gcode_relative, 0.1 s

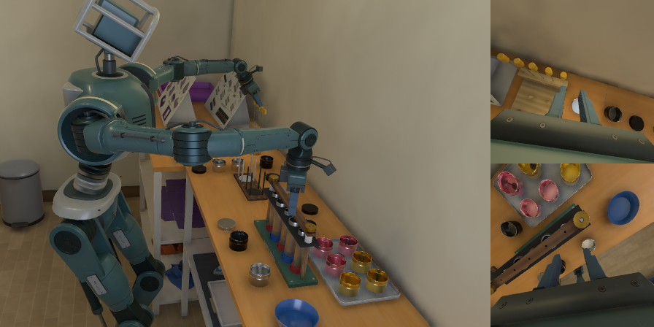R 587 -221 226, 1 0 -100, -11 -99 0, 42. L 501 723 229, 52 22 -82, 38 -93 -1, 25. Base. Camera 424 -1290 830, 2 91 -41, 100 2 9

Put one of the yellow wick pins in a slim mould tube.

M100 (base) -1.3 2.8 -0.2
